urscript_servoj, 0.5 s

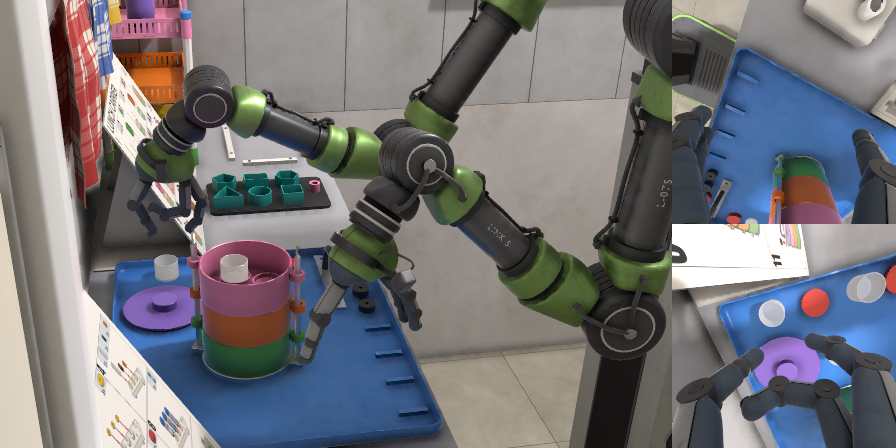R joints -6 26 92 -12 -79 -167, 668 -188 112, 0 -3 -100, -99 17 -1, 16, tips 0 -29 145, 12 29 147, -12 -22 98. L joints -9 -2 136 -20 -97 -158, 440 198 136, 0 0 -100, 93 37 0, 126, tips 0 79 143, 12 -78 144, -12 -79 144. Torso joints 586. Base. Camera 660 1103 761, -18 -87 -45, -98 19 2
servoj([-0.1018, 0.4553, 1.6092, -0.2030, -1.3849, -2.9169]) # right
rq_move(223) # right
set_thumb([0.000, -0.029, 0.145]) # right
set_index([0.012, 0.029, 0.147]) # right
set_middle([-0.012, -0.022, 0.098]) # right
servoj([-0.1645, -0.0421, 2.3734, -0.3430, -1.6989, -2.7509]) # left
rq_move(0) # left
set_thumb([0.000, 0.079, 0.143]) # left
set_index([0.012, -0.078, 0.144]) # left
set_middle([-0.012, -0.079, 0.144]) # left
set_torso([0.586])
set_base([0.000, 0.000, 0.0000])

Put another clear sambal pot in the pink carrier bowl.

servoj([-0.0316, 0.4473, 1.4766, -0.1782, -1.2459, -2.8785]) # right
set_thumb([0.000, 0.080, 0.143]) # left
set_index([0.012, -0.079, 0.144]) # left
set_base([0.000, 0.000, -0.0001])
